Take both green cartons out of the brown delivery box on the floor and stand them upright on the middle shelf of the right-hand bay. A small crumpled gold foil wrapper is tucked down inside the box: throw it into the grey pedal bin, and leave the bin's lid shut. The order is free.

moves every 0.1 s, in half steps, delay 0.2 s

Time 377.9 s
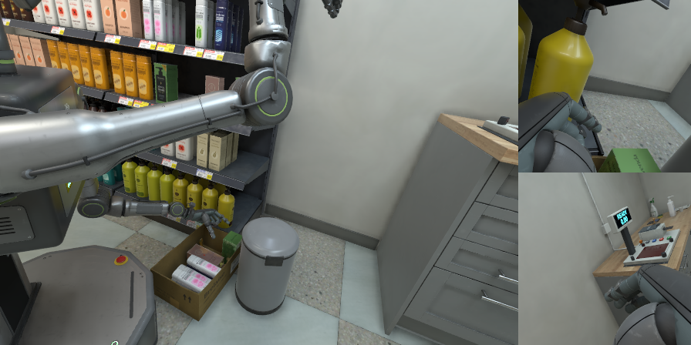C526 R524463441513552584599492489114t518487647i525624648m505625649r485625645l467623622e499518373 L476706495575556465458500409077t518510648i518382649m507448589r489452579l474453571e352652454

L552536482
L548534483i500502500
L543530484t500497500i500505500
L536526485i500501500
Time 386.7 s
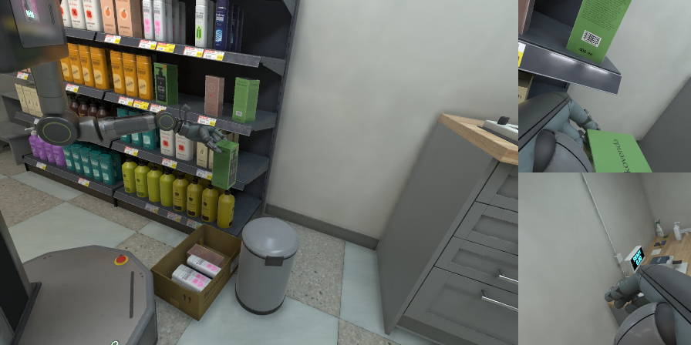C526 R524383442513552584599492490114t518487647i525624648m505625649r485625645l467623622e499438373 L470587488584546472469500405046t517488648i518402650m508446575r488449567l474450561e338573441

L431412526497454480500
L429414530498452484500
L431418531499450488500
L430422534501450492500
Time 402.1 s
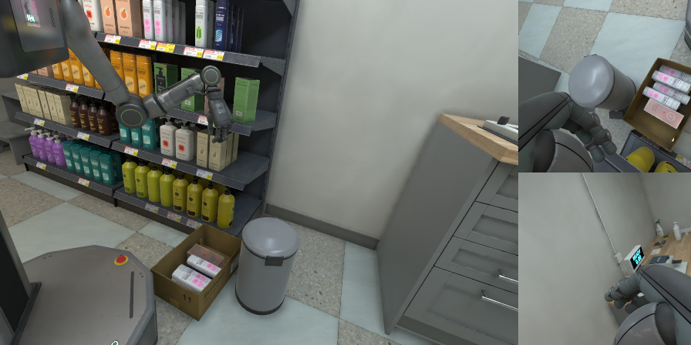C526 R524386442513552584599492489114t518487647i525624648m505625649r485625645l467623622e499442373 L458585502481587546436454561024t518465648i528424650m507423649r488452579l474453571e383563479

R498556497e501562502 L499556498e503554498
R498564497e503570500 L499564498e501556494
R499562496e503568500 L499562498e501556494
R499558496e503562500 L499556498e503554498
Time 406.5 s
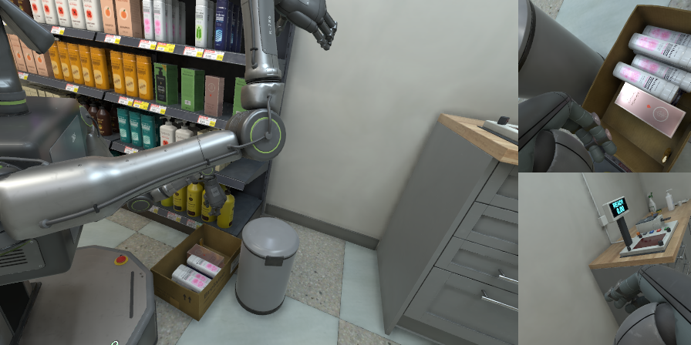C526 R524482442513552584599492489114t518487647i525624648m505625649r485625645l467623622e499538373 L458681502481587546436454561024t518465648i528424650m507423649r488452579l474453571e384659479

hold
hold
R499504498 L500504500
R499514498e500520500 L500514500e503516498
R499530498e500536500 L500530500e503534498
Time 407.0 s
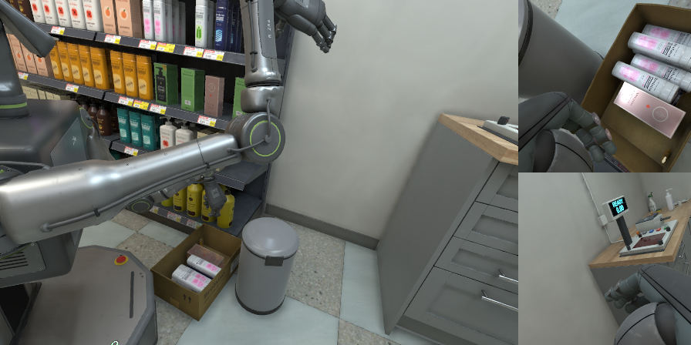C526 R524483441513552584599492489114t518487647i525624648m505625649r485625645l467623622e499538373 L458682502481587546436454561024t518465648i528424650m507423649r488452579l474453571e384660479

R499550498e500554500 L499548498e503550498
R500564497e503568500 L500562497e501558494
R499566496e503572500 L499564498e499558493
R499560496e503566500 L500560500e501556494
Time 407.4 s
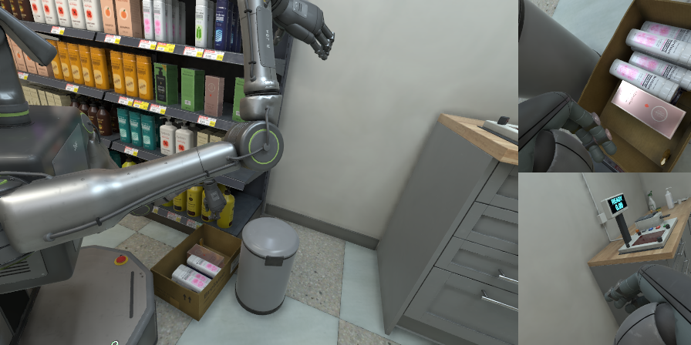C526 R524490442513552584599492489114t518487647i525624648m505625649r485625645l467623622e499545373 L458689502481587546436454561024t518465648i528424650m507423649r488452579l474453571e383666478

R498554497e500560500 L500554500e502554499
R498552497e500558500 L500552500e503554498
R498550497e500556500 L500550500e503554498
R499550498e500554500 L500550500e503554500
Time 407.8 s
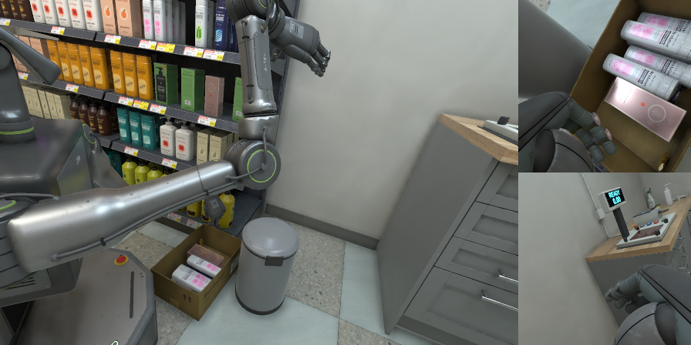C526 R524500441513552584599492489114t518487647i525624648m505625649r485625645l467623622e499555373 L458699502481587546436454561024t518465648i528424650m507423649r488452579l474453571e383675478

R499552498e500558500 L499552498e502556499
R499550498e500556500 L499550498e503556500
R500540497e499546498 L499540498e505552504
R499522496
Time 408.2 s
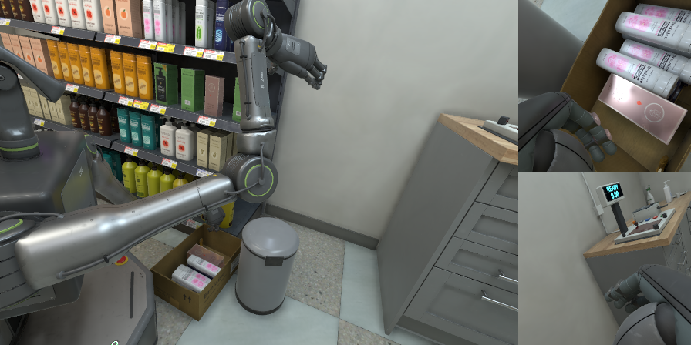C526 R524509442513552584599492489114t518487647i525624648m505625649r485625645l467623622e499564373 L458708502481587546436454561024t518465648i528424650m507423649r488452579l474453571e383684478

hold
R498500497
hold
hold
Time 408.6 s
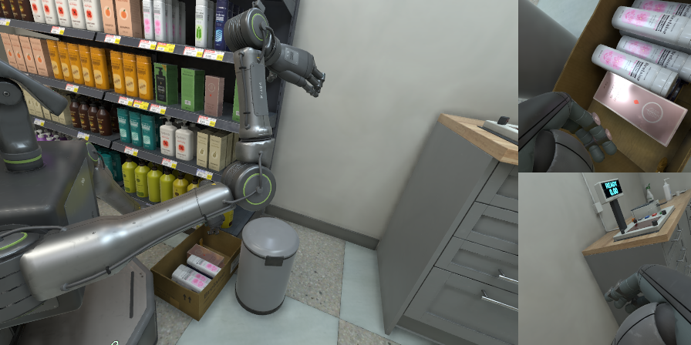C526 R524512441513552584599492489114t518487647i525624648m505625649r485625645l467623622e499567373 L458710502481587546436454561024t518465648i528424650m507423649r488452579l474453571e384688479

L500500500
hold
L500506503501498504500
L495522509499496511500
L492538516496492518500
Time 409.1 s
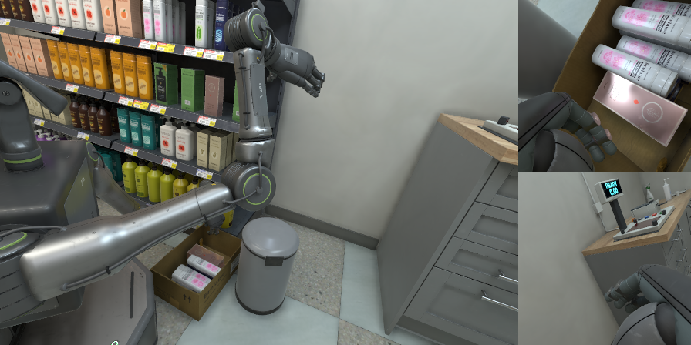C526 R524512442513552584599492489114t518487647i525624648m505625649r485625645l467623622e499567373 L458711502481587546436453561024t518465648i528424650m507423649r488452579l474453571e384688479

L489548521494490522500
L486556521496490521500
L479570522
L472582519
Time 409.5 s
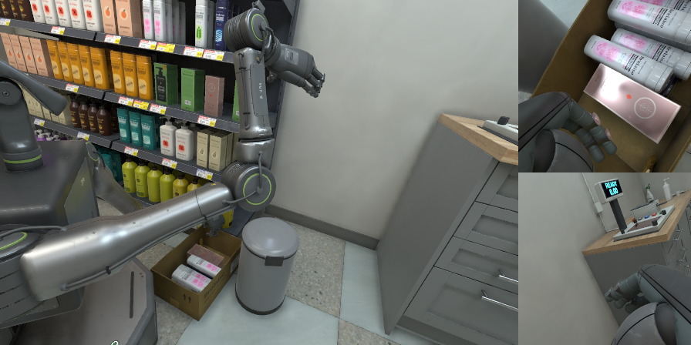C526 R524512442513552584599492489114t518487647i525624648m505625649r485625645l467623622e499567373 L456718505469585543438448559024t518465648i528424650m507423649r488452579l474453571e386687479

L471586518
L475574514
L483558508
L492542503
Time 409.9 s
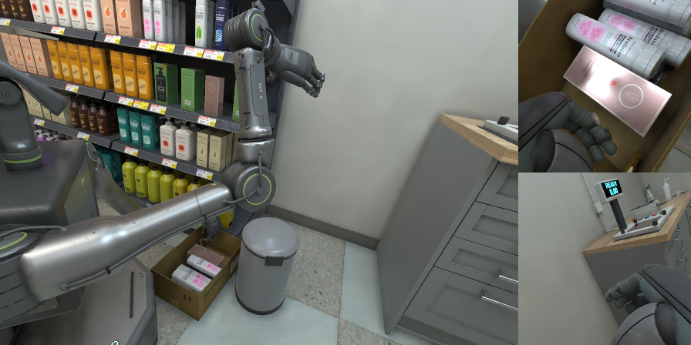C526 R524512442513552584599492489114t518487647i525624648m505625649r485625645l467623622e499567373 L452732508466584542439446558024t518465648i528424650m507423649r488452579l474453571e381690478

L497534500
L502528499501500502500t500501500
L509520495505500506500
L517510492507500509500
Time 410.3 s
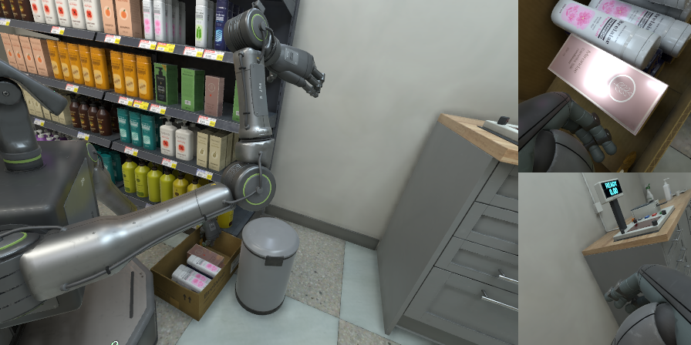C526 R524512442513552584599492489114t518487647i525624648m505625649r485625645l467623622e499567373 L451738508466584542439446558023t518464648i528424650m507423649r488452579l474453571e380691476

L521504488510502513500
L523504487511502514500
L523504487511502514500t501499500
L519502488510502513500
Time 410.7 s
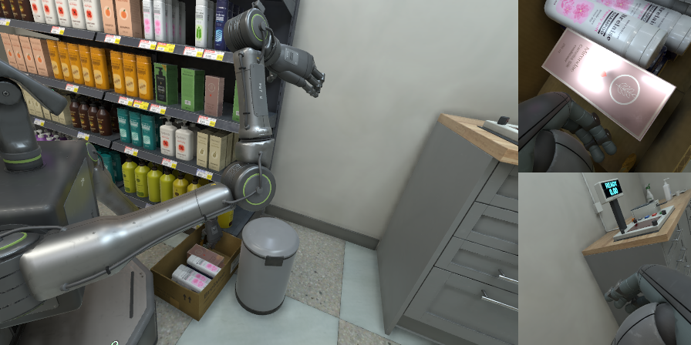C526 R524512442513552584599492489114t518487647i525624648m505625649r485625645l467623622e499567373 L454740507461580546443440556025t517467648i528424650m507423649r488452579l474453571e386690472

L511494494t501498500
L502490499
L491494505501500502500
L488498507
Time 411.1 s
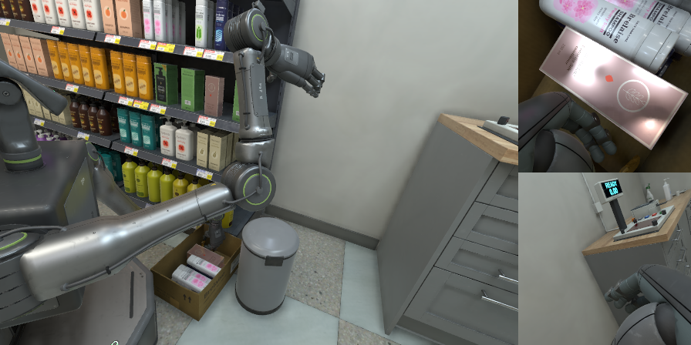C526 R524512442513552584599492489114t518487647i525624648m505625649r485625645l467623622e499567373 L456740506457575549447434554024t518465648i528424650m507423649r488452579l474453571e391690469

L488502504
L494500502t500501500
hold
hold
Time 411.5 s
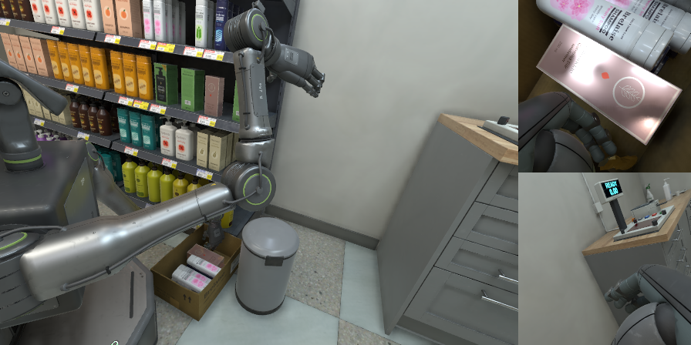C526 R524512442513552584599492489114t518487647i525624648m505625649r485625645l467623622e499567373 L454740507456575549447434554024t518465648i528424650m507423649r488452579l474453571e390690470

hold
hold
hold
L500498503
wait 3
L500506500
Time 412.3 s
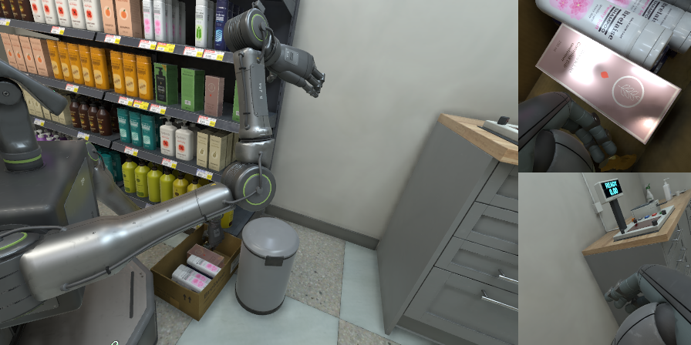C526 R524512442513552584599492489114t518487647i525624648m505625649r485625645l467623622e499567373 L454740507456575549448434554024t518466648i528424650m507423649r488452579l474453571e389690470

L497514500
L496522501
L496522501
hold
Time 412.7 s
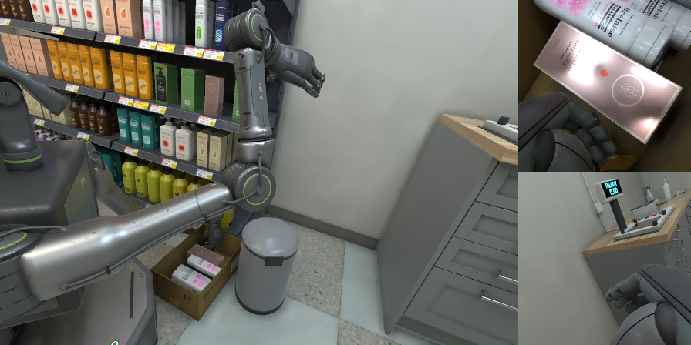C526 R524512442513552584599492489114t518487647i525624648m505625649r485625645l467623622e499567373 L454742507456575549447434554024t518466648i528424650m507423649r488452579l474453571e389690470

L500506500
L500500500
Lt500498500i500503500m500502500
Lt500494500i500506500m500505500
